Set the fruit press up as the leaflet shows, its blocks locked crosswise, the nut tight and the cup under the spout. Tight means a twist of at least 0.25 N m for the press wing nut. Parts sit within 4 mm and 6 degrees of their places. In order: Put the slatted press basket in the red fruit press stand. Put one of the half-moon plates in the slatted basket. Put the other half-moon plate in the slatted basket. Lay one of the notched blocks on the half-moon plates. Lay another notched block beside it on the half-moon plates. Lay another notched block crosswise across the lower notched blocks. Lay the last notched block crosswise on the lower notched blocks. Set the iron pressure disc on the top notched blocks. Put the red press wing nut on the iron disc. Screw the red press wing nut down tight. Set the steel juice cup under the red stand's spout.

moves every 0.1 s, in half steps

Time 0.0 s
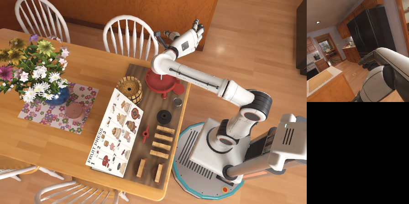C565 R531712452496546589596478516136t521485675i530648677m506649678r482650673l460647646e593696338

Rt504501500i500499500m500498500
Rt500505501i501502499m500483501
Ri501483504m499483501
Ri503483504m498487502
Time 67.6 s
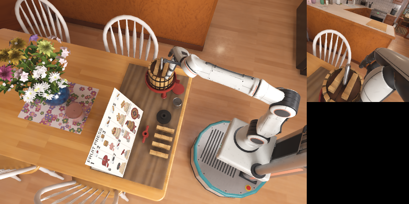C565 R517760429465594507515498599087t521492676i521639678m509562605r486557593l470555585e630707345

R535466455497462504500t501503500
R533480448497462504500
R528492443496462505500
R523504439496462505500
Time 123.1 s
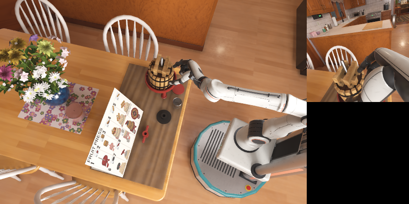C565 R523758410430569521527498596053t522514677i522615678m509562605r486557594l469556584e659708333

R502566417496498493500t500509500i500489500
R496574422496498493500t500509500i500495500
R491578427496498493500t500498500
R490584432496498493500t500508499i500490499m500500499r500500498l501500499
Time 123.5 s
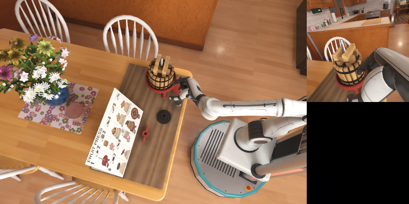C565 R522774394434572520527498596043t522520677i522608678m509562605r486557594l469556584e660708336

R488586438497498495500t500501500i500498500m500500501r500501500l501499501
R486590442497498495500t500505500m500500501r500500501
R483590445497498495500t500502500r500500501
R482592451497498495500
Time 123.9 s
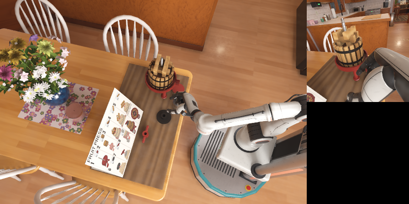C565 R519793381436574520527498596037t522526677i522606678m509562606r486557594l470555585e650707339

R480594456495498496500
R479588466495498496500
R481580478498498497500
R485560490
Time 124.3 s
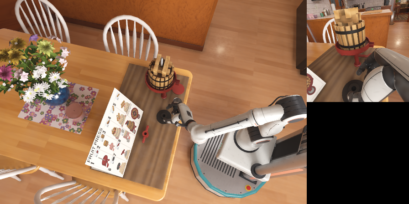C565 R515812375438576519527498596036t521526677i522606678m509562606r486557594l470555585e635707338

R491542496
R496518500497498499500
R501504502
hold
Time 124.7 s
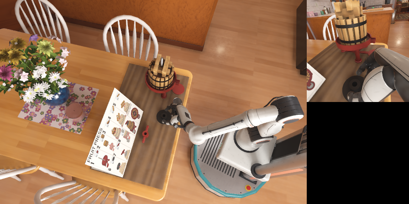C565 R514816374438576518526499597036t521526677i522606678m509562606r486557594l470555585e630707338

hold
R499510503
R497520506502500499500
R494526506
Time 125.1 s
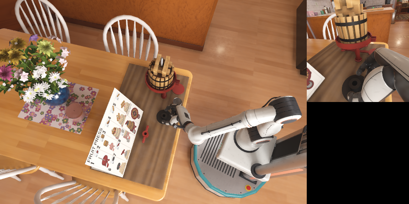C565 R513818375438577518526499597036t521526677i522606678m509562606r486557594l470555585e628708337

R495522503
R497512502
R501504502
hold
hold
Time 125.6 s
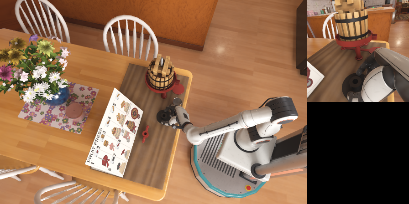C565 R512822375438577518526498597036t522526677i522606678m509562606r486557594l470555585e624708337

Rt499503500i500497500
Rt499509500i499492500
Rt499512500i499488500
Rt499511500i500488500
Rt499511500i501489500
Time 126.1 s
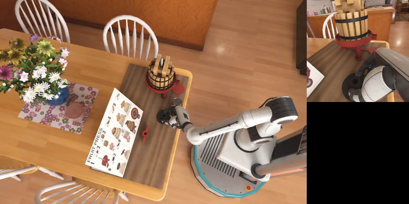C565 R512822375438577518526498597020t522537677i521596679m509562606r486557594l470555585e624708337

Rt500504499i501492498m500500499r500500499l500500499
Rt501518494i503479493m500500496r500500496l500501497
Rt503531489i506465487m500499495l501500496
R500496500t503534488i506465487m500500495r500500496l501501496
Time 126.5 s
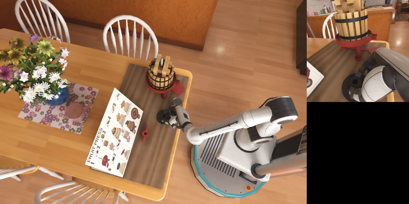C565 R512822375438577518526498597017t522539676i522594678m509562602r486557591l470556582e624708337

R500482500t502529490i505470489m500500495r500500496l501501496
R501462502t502530490i504469489m500500496r500500496l501501496
R507436505t503534489i505465487m500500496r500501496l501501497
R512412509t504536487i506464486m500500496r500501496l500501497
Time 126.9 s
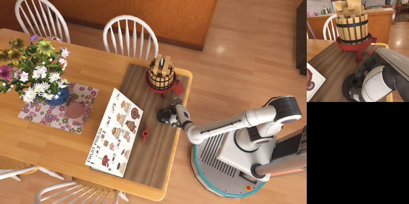C565 R512817375439577518526498597017t521539676i521593678m509562597r486557587l470557578e630707338

R518400515m500500496r500501496l500501497
R520398523m500500496r499501496l500501497
R521396530m500501496r499501497l500501497
R521396534
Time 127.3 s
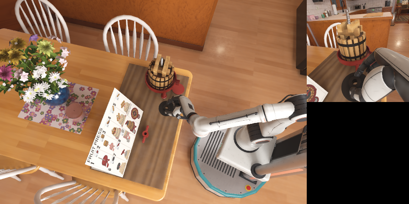C565 R516796379439577518526498597017t521540676i525593678m509562592r486558582l470558574e646707339

R520398537t506535487m500502498r500502498l500501499
R518400540
R515402547
R512406550t506535487r499502499
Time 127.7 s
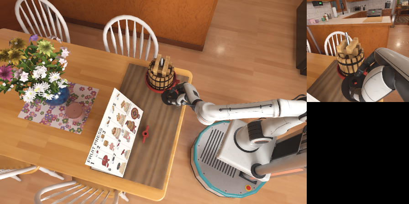C565 R520772389439577517525499597018t521540676i525593678m509564589r486560580l469559572e656708338

R511406556
R507408558
R503412563
R499416569t506535487
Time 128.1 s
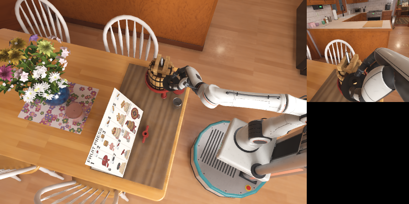C565 R521755400439577517525499597018t522540676i525593678m509564589r485561579l469559572e656708336

R493422575
R486426578
R479438581
R472452585t506535487
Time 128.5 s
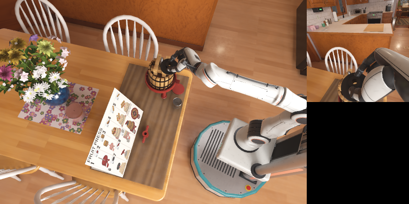C565 R517738419439577517525499597018t523540676i525593678m509564589r485561579l469559572e647707337

R464478579
R462502567502502503500
R471520542
R484526516
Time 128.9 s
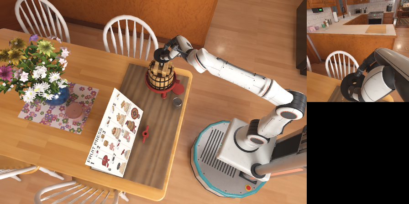C565 R509738433439577516526500597017t526540676i525593678m509564589r485561579l469559572e635707342

R495516503
hold
hold
hold
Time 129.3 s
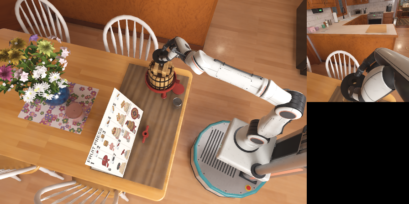C565 R508740434438576518526499597017t526540676i525593678m509564589r485561579l469559572e635707342

hold
R503496498
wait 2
R508502498501500497500
R510512497502500495500
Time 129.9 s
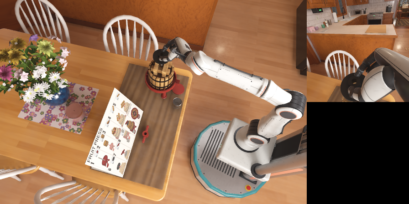C565 R509741433439577518526498597017t526540676i525593678m509564589r485561579l469559572e635707342

R508522498
R504530500
R504538500
R503544498
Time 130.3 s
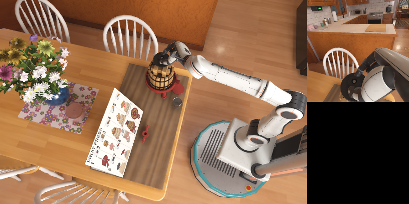C565 R509750433440578518526497597017t526540676i525593678m509564589r485561579l469559572e635707342

R503538498
R503526498
R503510498
hold
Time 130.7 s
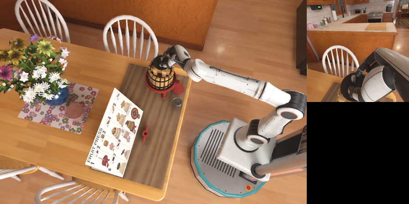C565 R509755433440578518526497597017t526540676i525593678m509564589r485561579l469559572e636707342

hold
R502500499t502518495i501481494
Rt499500500i500499500
Rt500499500i500501500
Rt500499500i500501500
Rt500499500i500501500
Rt500498500i501502500
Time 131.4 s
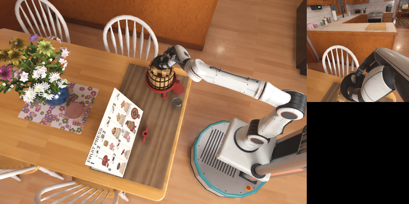C565 R509755433440578518526497597021t526538676i525596678m509564589r485561579l469559572e636707342

Rt498490500i499509500m500498506r500498505l501497503
Rt496482500i498516499m500499508l501497505
Rt495475500i497518500m499500508r500497509l501497508
Rt494471499i498517500m499500508r500499506
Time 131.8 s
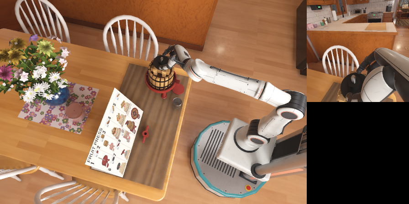C565 R510755433440578518526498597044t524522676i523612678m509563597r486558585l469556578e636707342

Rt495473499i498516500m500499507r500500505l501499504
R502498499502500499500t499486500i499516500m500499506r500500503l501500502
Rt501491501i499517500r500500503l501500503
Rr500500503
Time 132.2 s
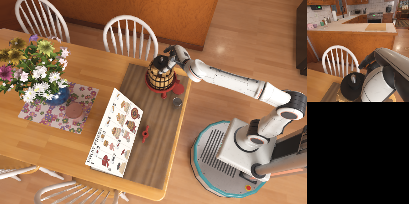C565 R510755433440578519526497597083t521495676i521637679m509562605r486558592l470555583e636707342

Rr500499502l500500502
Rr500499502
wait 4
R504490500
R509474500
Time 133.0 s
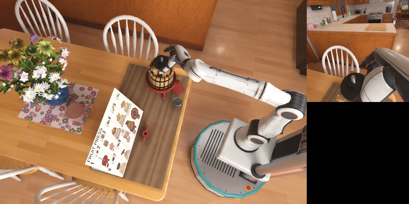C565 R510755433440578519526497597086t521493677i521640678m509562605r486557594l470555585e636707342

R513454490
R516438475499500503500
R513444449
R503466418500502504500
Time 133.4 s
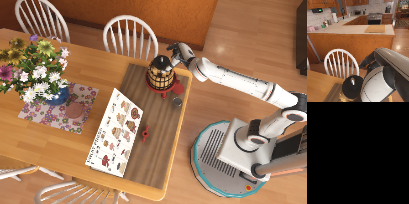C565 R512743427439577519526497596086t521493677i521640678m509562605r486557594l470555585e640706339

R491498402500502504500
R482524398500502504500
R478542403500500504500
R477552405499500503500
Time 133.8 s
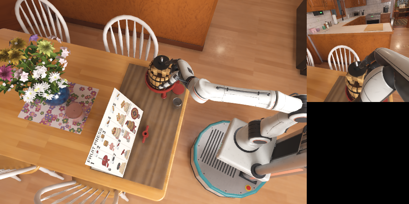C565 R509746406437574521528497596086t521493677i521640678m509562605r486557594l470555585e645706338

R477558410497500504500
R474562412
R473568414499498503500
R474570416499498503500
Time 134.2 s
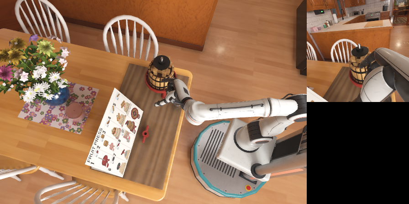C565 R503761384435572522529497596086t521493677i521640678m509562605r486557594l470555585e642706339

R475572418497500504500
R475574422
R474576425
R474578425498498501500
